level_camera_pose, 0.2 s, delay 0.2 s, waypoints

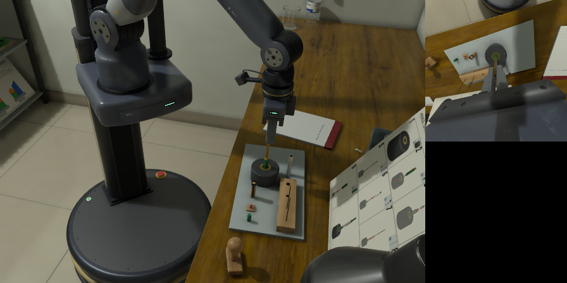R 144 570 754, -1 100 0, 19 0 98, 6. Base. Camera 716, 1 61 79, 100 -1 0
R536643438499600500519500598006 B500500500

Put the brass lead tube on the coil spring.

R536647438501600499519500598000 B499500500
